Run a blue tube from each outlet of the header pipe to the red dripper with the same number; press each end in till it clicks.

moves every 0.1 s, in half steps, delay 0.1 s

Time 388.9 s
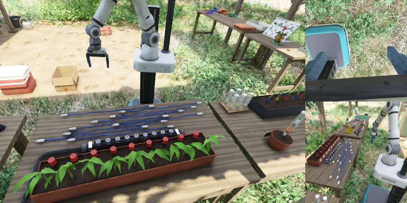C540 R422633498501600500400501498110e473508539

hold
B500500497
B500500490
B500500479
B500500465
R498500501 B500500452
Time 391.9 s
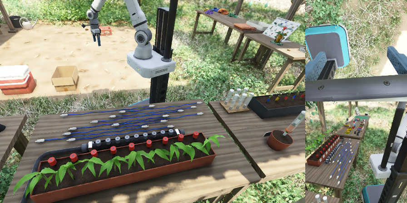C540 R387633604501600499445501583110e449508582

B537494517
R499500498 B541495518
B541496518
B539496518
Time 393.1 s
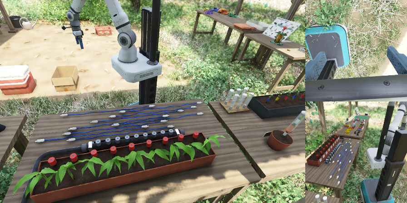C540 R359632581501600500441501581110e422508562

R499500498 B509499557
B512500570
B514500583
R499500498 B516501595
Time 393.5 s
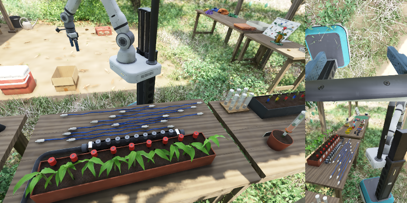C540 R353632564501600500433501574110e418508553

B517502605
B519503614
R501500497500498500500 B519503619
B521505623
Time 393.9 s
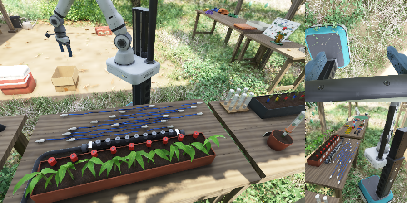C540 R349632538501600500420501561110e415508541

B521506624
B520505620
B519507615
B521512599
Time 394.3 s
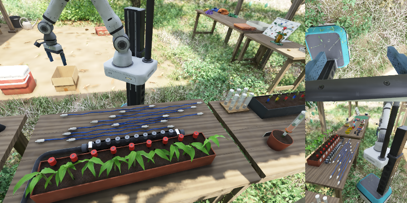C540 R353633494501600499405501532110e416508514

B518509585
B514507576
R493500511 B514513558
R508500493 B511513544
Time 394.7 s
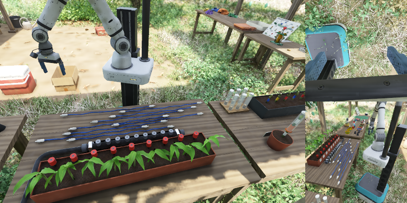C540 R365633462501600500400501510110e421508497

B506511537
R491500510 B505514526
R503498497500502500500 B502515518
B499514511
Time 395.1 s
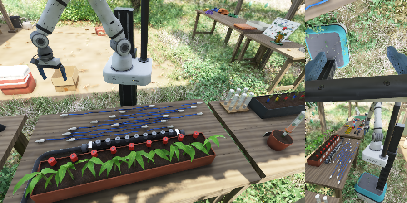C540 R370632451501600500400501502110e423508491

R494500507
hold
hold
hold
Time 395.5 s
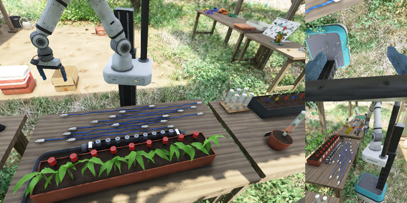C540 R370632450501600500400501502110e423508490

hold
hold
hold
B500500500
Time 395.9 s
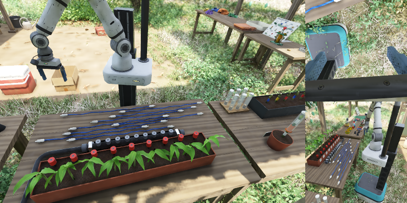C540 R370633450501600500400501502110e423508490

hold
hold
Re503504503
hold
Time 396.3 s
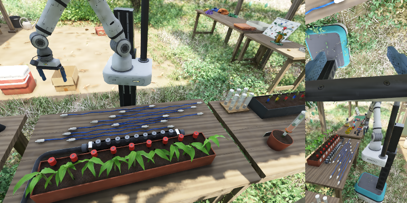C540 R370633450501600500400501502110e423508489

Re508508505
R499498498e509510507
Re512512508
R501498502e512514508
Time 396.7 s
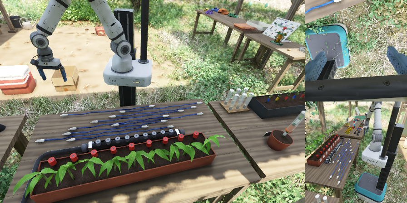C540 R370632450501600500400501502110e425510491

Re512516508
Re512518510
R500498500e514520510
Re514522510
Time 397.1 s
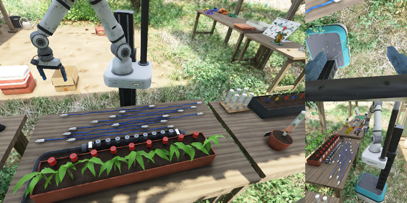C540 R370632450501600500400501502110e428514493

Re515524512
Re515526512
Re517528513
Re517528513
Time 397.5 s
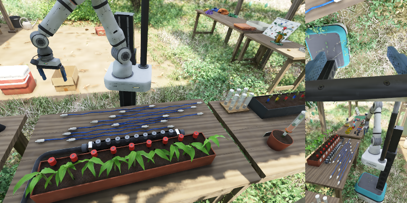C540 R370632450501600500400501502110e431520496

Re517530513
Re517532513
Re517534513
R500498500e517534513
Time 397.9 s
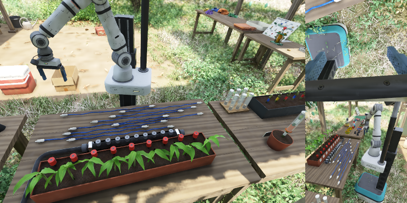C540 R370632450501600500400501502110e434525498

Re515536512
Re515536512
Re514536510
R501500502e512536510
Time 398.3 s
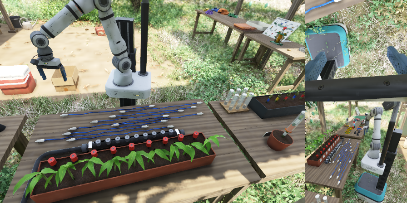C540 R370632450501600500400501502110e438534501

Re512536510
Re512538508
Re511538507
Re509538507
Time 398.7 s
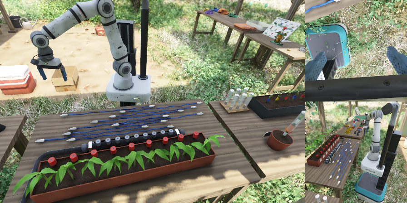C540 R370632450501600500400501502110e440540502

Re509538507
Re509538507
Re508538505
Re507538506
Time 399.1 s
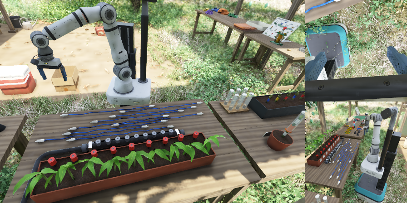C540 R370632450501600500400501502110e443551504

Re506538504
Re506538504
Re506540504
Re505542502
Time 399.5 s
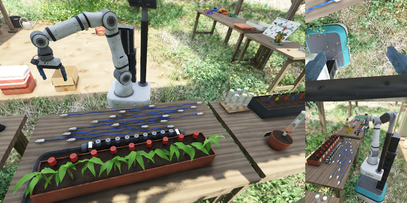C540 R370632450501600500400501502110e444559505

Re503542503
Re503540503
Re503540501
Re503540501
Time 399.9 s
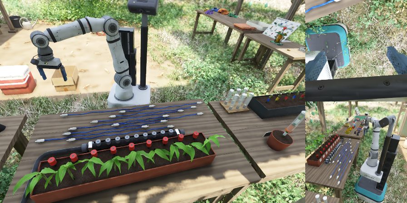C540 R370632450501600500400501502110e445568506

R500502500e501540502
Re500540500
Re500540500
R500500500e500534500
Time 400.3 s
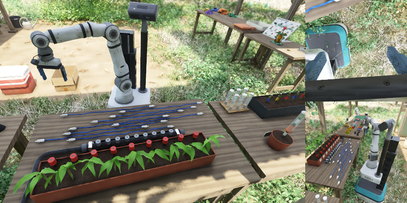C540 R370632450501600500400501502110e445575506

Re499528498
Re499524498
Re497524499
Re499522498
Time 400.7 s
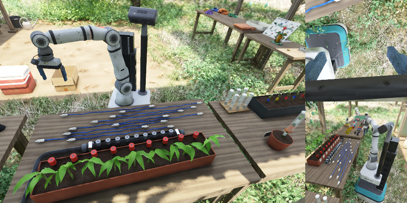C540 R370632450501600500400501502110e444581506

Re499518498
Re499514498
hold
R500502500e500510500
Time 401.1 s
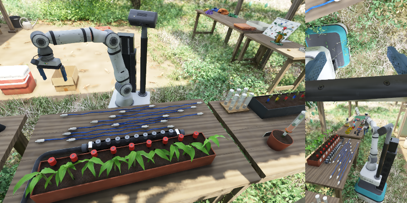C540 R370632450501600500400501502110e444585505

Re500510500
R502502499
hold
hold
R500500500
